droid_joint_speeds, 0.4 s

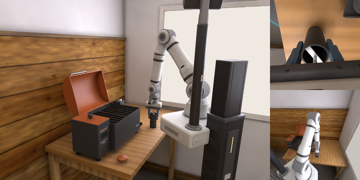R joints -18 33 140 -3 7 -112, 380 104 81, 0 0 -100, 73 69 0, 50. Torso joints 503. Base. Camera -799 897 631, 86 -46 -23, -47 -88 2

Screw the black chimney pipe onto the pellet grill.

[-0.12, -0.40, -0.17, 0.08, 0.56, -0.37, 0.64, 0.000, 0.000, 0.000, 0.000]
